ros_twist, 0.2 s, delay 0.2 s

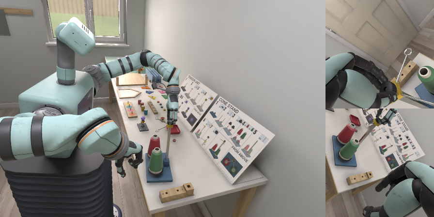R 331 -337 312, 0 0 -100, 69 72 0, 18, tips 13 18 104, 13 61 105, 5 37 62. L 470 -8 278, 0 0 -100, -19 98 0, 18, tips 18 -24 104, 19 -55 105, 5 -53 105. Base. Camera 377 -724 701, 7 89 -46, 100 -3 8

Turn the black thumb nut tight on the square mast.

right_twist: {linear: {x: 0.000, y: 0.000, z: 0.000}, angular: {x: 0.00, y: 0.00, z: 0.00}}
right_gripper: {position: 0.018}
right_thumb: {thumb_x: 0.000, thumb_y: 0.000, thumb_z: 0.000}
right_index: {index_x: 0.000, index_y: 0.000, index_z: 0.000}
right_middle: {middle_x: 0.000, middle_y: 0.000, middle_z: 0.000}
left_twist: {linear: {x: 0.000, y: 0.000, z: 0.000}, angular: {x: 0.00, y: 0.00, z: 0.00}}
left_gripper: {position: 0.023}
left_thumb: {thumb_x: -0.002, thumb_y: 0.015, thumb_z: 0.001}
left_index: {index_x: 0.000, index_y: -0.012, index_z: 0.001}
left_middle: {middle_x: 0.002, middle_y: -0.012, middle_z: 0.001}
cmd_vel: {linear: {x: 0.000, y: 0.000}, angular: {z: 0.00}}
